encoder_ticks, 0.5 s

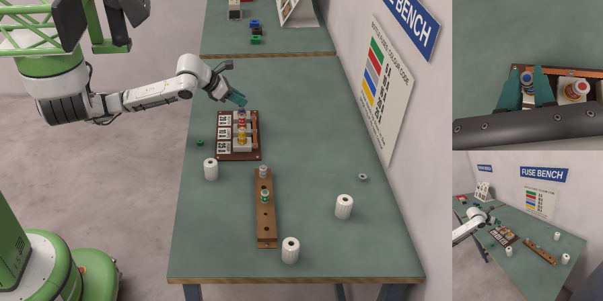R joints -106 52 90 127 144 68 -28, 768 338 94, 73 16 -66, 22 -98 0, 21. Torso joints 393. Base. Camera 722 -827 871, -1 76 -65, 100 -2 -4
847,2643,3071,3493,3684,2822,1731,21,393,0,0,2048

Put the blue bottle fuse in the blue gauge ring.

840,2628,3085,3483,3698,2811,1742,11,393,0,0,2048
